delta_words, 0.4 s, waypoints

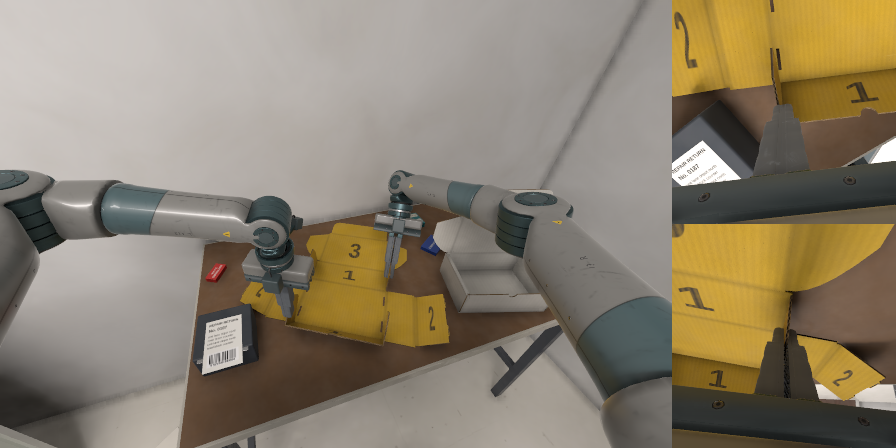R 153 576 508, -16 81 -57, 98 5 -20, 2. L -110 524 352, 1 100 2, 98 0 -19, 0. Base. Camera 615, 0 61 79, 100 0 0

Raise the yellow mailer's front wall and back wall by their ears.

R near 1 ccw 1 close 2 L right 7 down 4 away 32 tipnear 5 tipleft 1 B500500500
